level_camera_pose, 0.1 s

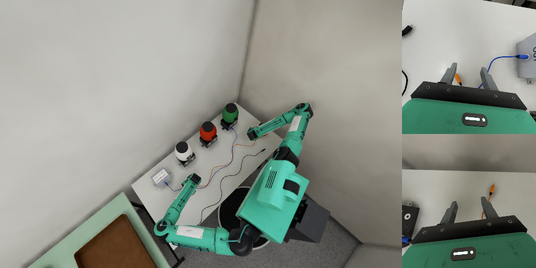R 393 1360 731, 38 74 55, 83 0 -56, 58. L -224 1375 213, -48 81 -34, -59 -1 81, 58. Base. Camera 2202, -6 88 47, 100 7 0
R598840433538574555583500444058 L444844303452581466441499581058 B500500500

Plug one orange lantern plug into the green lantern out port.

R606841432547574548571500430058 L446845303456578456429499570058
